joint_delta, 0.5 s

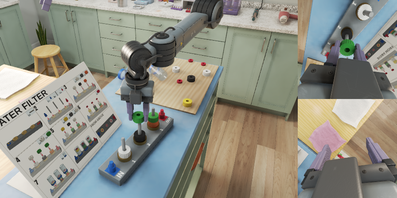R joints -8 2 12 128 23 -92 -17, 429 -382 353, 46 -14 -88, -29 -96 0, 94. L joints 6 2 12 82 -27 -88 56, 461 302 141, 1 0 -100, 66 -75 1, 38. Torso joints 757. Base. Camera 839 780 638, -54 -61 -58, -74 67 -1

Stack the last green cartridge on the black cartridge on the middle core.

L502506495481504511500490 B500500500
